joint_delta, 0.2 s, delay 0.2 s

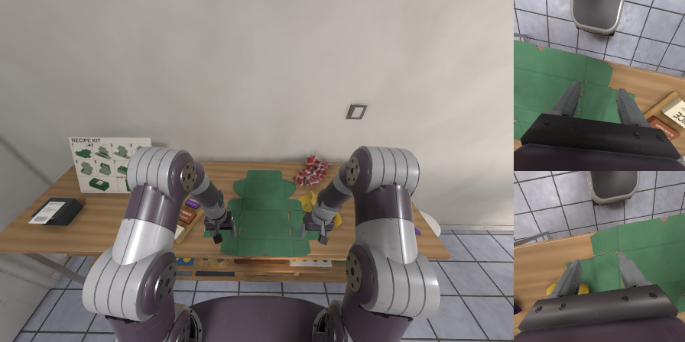R joints 7 22 26 112 9 21 -16, 383 -214 955, -1 6 -100, -1 100 6, 66. L joints -8 20 28 110 10 21 -2, 385 131 957, 0 -6 -100, 0 100 -6, 66. Torso joints 768. Base. Camera 25 0 1648, 72 0 -69, 0 -100 0

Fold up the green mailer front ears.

R486570536456538439479500 L502572538452540439456500 B500500500
